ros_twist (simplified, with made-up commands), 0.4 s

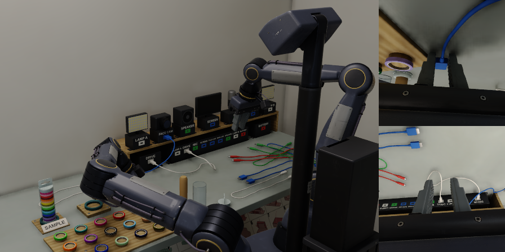R 407 -199 1047, 31 0 -95, 0 100 0, 25. L 539 99 816, -26 -51 -82, 89 -46 0, 18. Base. Camera -691 889 1593, 74 -58 -34, -62 -79 0

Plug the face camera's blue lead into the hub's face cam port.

right_twist: {linear: {x: 0.000, y: 0.000, z: 0.000}, angular: {x: 0.00, y: 0.00, z: 0.00}}
right_gripper: {position: 0.025}
left_twist: {linear: {x: 0.000, y: 0.000, z: 0.000}, angular: {x: 0.00, y: 0.00, z: 0.00}}
left_gripper: {position: 0.000}
cmd_vel: {linear: {x: 0.000, y: 0.000}, angular: {z: 0.000}}
